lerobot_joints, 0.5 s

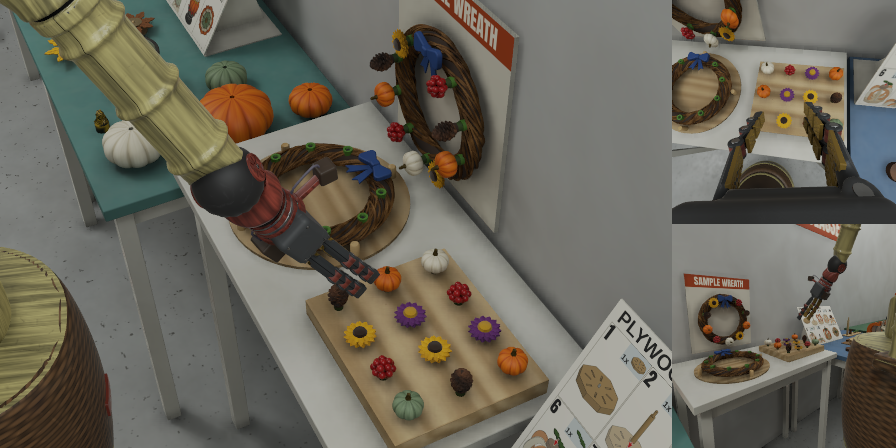R joints 11 2 27 122 89 19 62, 558 -9 189, 51 23 -83, 39 -92 -1, 64. Torso joints 262. Base. Camera 399 -929 1151, 12 71 -69, 98 -19 -3
{"j1.pos": 10.9, "j2.pos": 1.9, "j3.pos": 26.8, "j4.pos": 122.0, "j5.pos": 89.3, "j6.pos": 18.8, "j7.pos": 61.8, "grip.pos": 49, "t1.pos": 262.1, "forward.pos": 0.0, "left.pos": 0.0, "turn_left.pos": 0.0}

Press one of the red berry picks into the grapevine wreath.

{"j1.pos": -0.6, "j2.pos": 12.1, "j3.pos": 18.6, "j4.pos": 118.5, "j5.pos": 93.7, "j6.pos": 0.8, "j7.pos": 84.5, "grip.pos": 40, "t1.pos": 262.1, "forward.pos": 0.0, "left.pos": 0.1, "turn_left.pos": 0.0}
